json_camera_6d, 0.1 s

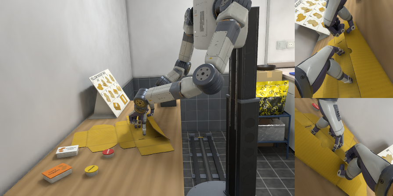R -17 109 1364, -10 97 20, -93 -2 -37, 0, tips 19 26 106, 20 35 72, 6 44 74, -10 41 66, -22 39 59. L -33 164 1261, 5 97 25, 35 21 -91, 94, tips 13 7 124, 24 -101 125, 5 -103 124, -10 -41 65, -22 -39 59. Base. Camera 1275, -7 -97 -24
{"right": {"position": [-0.017, 0.109, 1.364], "rotation": [0.353, 0.226, -0.908, -0.931, -0.015, -0.365], "gripper": 0.000, "thumb": [0.019, 0.026, 0.106], "index": [0.020, 0.035, 0.072], "middle": [0.006, 0.044, 0.074], "ring": [-0.010, 0.041, 0.066], "little": [-0.022, 0.039, 0.059]}, "left": {"position": [-0.033, 0.164, 1.261], "rotation": [0.934, -0.136, 0.331, 0.354, 0.214, -0.910], "gripper": 0.094, "thumb": [0.013, 0.007, 0.124], "index": [0.024, -0.101, 0.125], "middle": [0.005, -0.103, 0.124], "ring": [-0.010, -0.041, 0.065], "little": [-0.022, -0.039, 0.059]}, "base": [0.000, 0.000, 0.000]}

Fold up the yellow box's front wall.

{"right": {"position": [-0.006, 0.089, 1.364], "rotation": [0.351, 0.230, -0.908, -0.931, -0.018, -0.364], "gripper": 0.000, "thumb": [0.017, 0.026, 0.106], "index": [0.020, 0.035, 0.072], "middle": [0.006, 0.043, 0.074], "ring": [-0.010, 0.041, 0.067], "little": [-0.021, 0.039, 0.060]}, "left": {"position": [-0.028, 0.175, 1.262], "rotation": [0.936, -0.149, 0.320, 0.346, 0.201, -0.917], "gripper": 0.092, "thumb": [0.015, 0.005, 0.125], "index": [0.024, -0.100, 0.126], "middle": [0.007, -0.101, 0.125], "ring": [-0.010, -0.041, 0.065], "little": [-0.021, -0.039, 0.058]}, "base": [0.000, 0.000, 0.000]}
